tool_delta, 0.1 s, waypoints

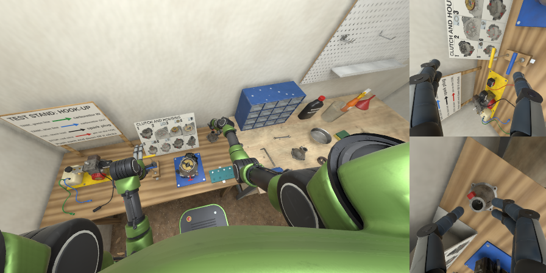R 74 894 612, -4 97 23, 76 18 -62, 50, tips 0 -34 145, 12 33 147, -12 33 147. L -327 687 285, -21 64 74, 18 76 -62, 126, tips 0 75 145, 12 -74 147, -12 -74 147. Base. Head -12 58. Camera 1834, 0 85 53, 100 0 0

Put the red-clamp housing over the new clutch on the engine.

R494503514500500499501t500500500i500500500m500500500 L500500500 B500499500 E498500
